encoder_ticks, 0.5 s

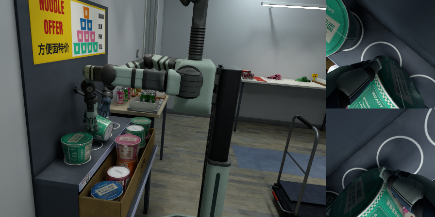R joints 96 36 60 77 35 -38 55, 549 -105 334, -2 97 -26, -3 -26 -97, 20, tips 51 79 70, 27 110 91, 5 114 99, -16 99 99. L joints 92 4 81 57 70 -18 58, 551 -47 339, 0 -81 -58, 6 -58 81, 30, tips 50 -79 70, 28 -117 85, 5 -125 90, -19 -117 87. Torso joints 789. Base. Camera 60 1093 773, 11 -95 -29, -99 -13 7
3143,2456,2728,2924,2449,1615,2672,20,51,79,70,27,110,91,5,114,99,-16,99,99,3092,2096,2969,2701,2845,1844,2710,30,50,-79,70,28,-117,85,5,-125,90,-19,-117,87,789,0,0,2048

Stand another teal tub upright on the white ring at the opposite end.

3202,2636,2724,3180,2402,1874,2639,17,51,79,70,26,106,94,5,110,101,-16,96,101,3069,2170,3017,2952,2724,2072,2763,27,50,-78,70,29,-116,86,5,-122,93,-18,-118,87,790,0,0,2048
